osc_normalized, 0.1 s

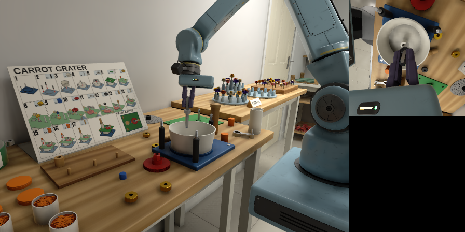R 440 136 164, -16 30 -94, 88 48 0, 9. Camera -3 691 328, 64 -72 -28, -75 -67 2

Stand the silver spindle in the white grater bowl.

[-0.016, -0.026, -0.027, 0.005, 0.003, 0.011, 1.00]
